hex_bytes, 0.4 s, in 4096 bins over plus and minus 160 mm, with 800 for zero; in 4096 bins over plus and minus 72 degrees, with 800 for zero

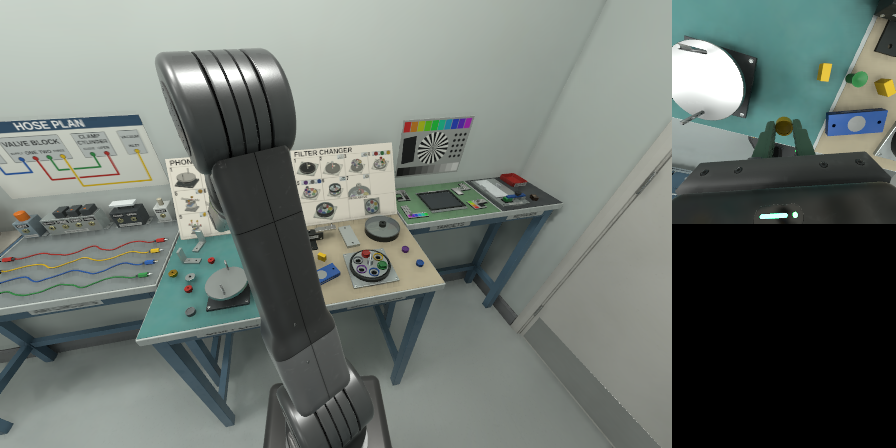R -191 558 499, 0 100 0, 84 0 55, 24. Base. Camera 648, 0 62 79, 100 0 0

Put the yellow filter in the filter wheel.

6F4C3F713800800800FEE800800800
